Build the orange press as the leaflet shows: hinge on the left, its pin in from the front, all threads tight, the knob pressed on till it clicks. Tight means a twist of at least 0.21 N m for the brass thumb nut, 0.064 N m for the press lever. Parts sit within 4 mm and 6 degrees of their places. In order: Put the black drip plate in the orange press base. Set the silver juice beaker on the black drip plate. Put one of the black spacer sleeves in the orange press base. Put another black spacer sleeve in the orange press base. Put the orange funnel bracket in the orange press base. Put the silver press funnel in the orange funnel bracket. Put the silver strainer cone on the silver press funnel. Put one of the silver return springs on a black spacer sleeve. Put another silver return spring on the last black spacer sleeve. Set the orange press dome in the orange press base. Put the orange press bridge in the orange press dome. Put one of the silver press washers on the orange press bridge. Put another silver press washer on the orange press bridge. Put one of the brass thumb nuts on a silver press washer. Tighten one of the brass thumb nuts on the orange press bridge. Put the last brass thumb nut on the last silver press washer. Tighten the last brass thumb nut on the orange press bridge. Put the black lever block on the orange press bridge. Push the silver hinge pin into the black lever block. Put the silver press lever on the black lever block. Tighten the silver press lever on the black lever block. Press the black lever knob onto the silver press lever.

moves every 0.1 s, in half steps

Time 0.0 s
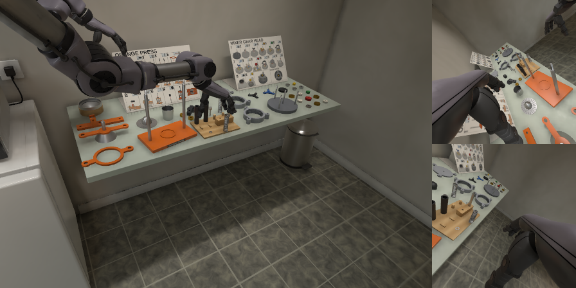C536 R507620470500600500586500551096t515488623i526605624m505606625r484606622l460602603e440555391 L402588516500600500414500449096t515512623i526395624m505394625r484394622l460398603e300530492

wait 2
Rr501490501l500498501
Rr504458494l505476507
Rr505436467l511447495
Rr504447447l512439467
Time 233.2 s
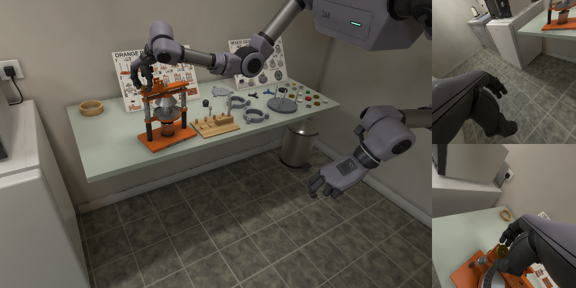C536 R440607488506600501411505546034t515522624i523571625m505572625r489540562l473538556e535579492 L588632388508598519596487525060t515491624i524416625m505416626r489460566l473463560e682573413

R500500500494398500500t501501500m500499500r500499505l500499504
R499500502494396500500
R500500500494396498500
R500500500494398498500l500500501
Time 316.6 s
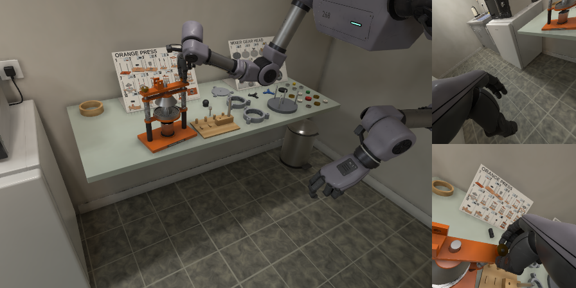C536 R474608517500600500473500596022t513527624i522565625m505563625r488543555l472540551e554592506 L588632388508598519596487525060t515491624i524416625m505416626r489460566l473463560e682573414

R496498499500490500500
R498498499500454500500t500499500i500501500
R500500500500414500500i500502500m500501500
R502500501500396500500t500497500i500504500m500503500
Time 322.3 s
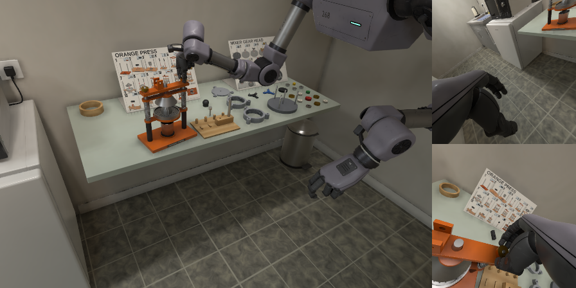C536 R473608517500600500459500591024t514525625i522564625m505565626r488542556l472540551e557593508 L588632388508598519596488525060t515491624i524416625m505416626r489460566l473463560e682573414

R502502501500394500500t500497500i500504500m500503500
R502500501500392500500t500495499i501506500m500507499r500499503l500499502
R500498500500392500500t501497499r500499505l500499504
R500498500500390500500t501500500m500503500r500499508l500499505
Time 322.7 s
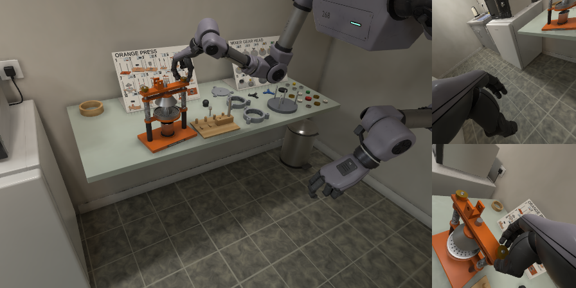C536 R473608517500600501411500545032t514522624i522568625m505569625r488541557l472539552e567595527 L588632388508598520596487525060t515491624i524416625m505416626r489460566l473463560e683573413

R500498500498392499500l500499505
R502500499498394499500r500499505l500499504
R502500499498392499500t500501500l500499503
R502500499496390499500l500500502
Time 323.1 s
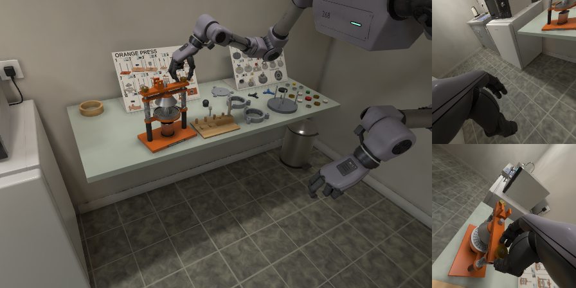C536 R474608517500600502410501456033t515522624i523570625m505571625r489540565l473538558e565581562 L588632388508598520596487525060t515491624i524416625m505416626r489460566l473463560e683573413

R502498501496394499500
R502498501496390499500l500500501
R499498502497394497500
R498498501499392498500
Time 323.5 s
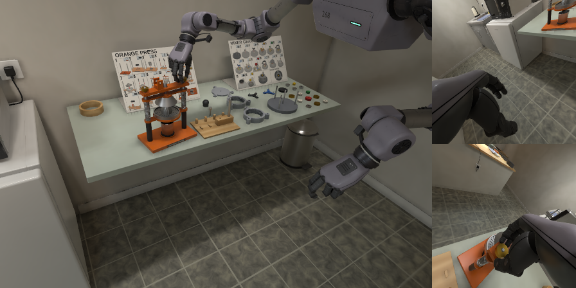C536 R474608517500600502459501409033t515523624i523570625m505570625r489540566l473538559e553568572 L588632388508598519596488525060t515491624i524416625m505416626r489460566l473463560e683573414

R500498500498392499500
R501498498498394499500
R501498498499422498500
R501498498501450498500
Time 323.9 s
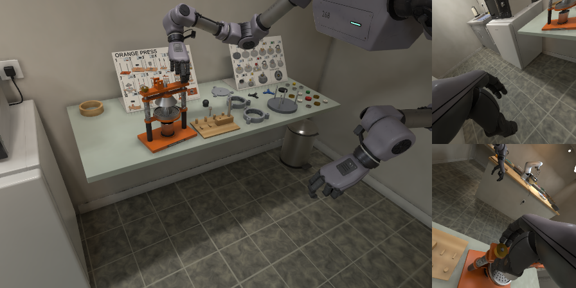C536 R474608517499600500537500407033t515523624i523570625m505570625r489540566l473538560e539573556 L588632388508598519596488525060t515491624i524416625m505416626r489460566l473463560e682573414

R502500501501476498500
R500500500
hold
hold
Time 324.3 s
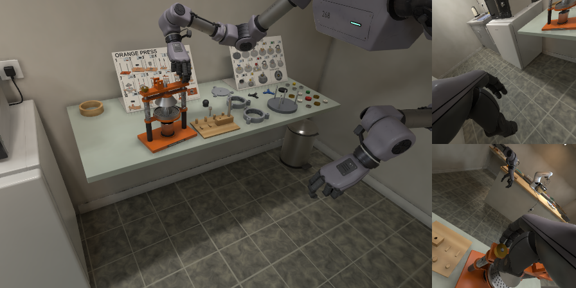C536 R474608517500600500546500411033t515523624i523570625m505570625r489540566l473538560e537573552 L588632388508598519596488525060t515491624i524416625m505416626r489460566l473463560e682573414

Rt500501500i500499500m500498500
R500500500502502501500t500505500i500496500m500495500
Rm500495500
R502500501500504500500t500504500i500496500m500495500
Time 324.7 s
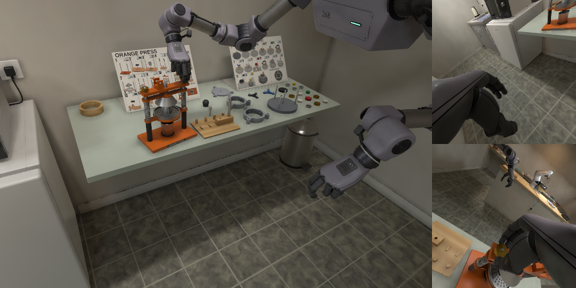C536 R474608517499600500545501411026t515526624i522567625m505566626r489540566l473538560e537573552 L588632388508598519596488525060t515491624i524416625m505416626r489460566l473463560e682573414

Rt500499500i500496500m500494500
R500502500500502500500i500496500
R500502500500502500500t501503499i500499500m500499499
R499500502500510500500t501511498i500498499m500497498r500501498l500500498
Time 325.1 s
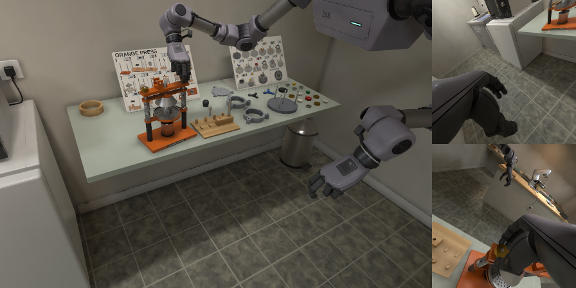C536 R474608517500600500544500410024t515525624i522565625m505563626r489540566l473538560e537573553 L588632388508598519596488525060t515491624i524416625m505416626r489460566l473463560e682573414

R499500502500548500500t502518496i500495498m500495497r500500497
R500500500500588500500t502518496i499493498m500492497l500500497
R500500500500608500500t502517495i499491498m500492497r500500497
R501500498498612501500r500500497l500500498
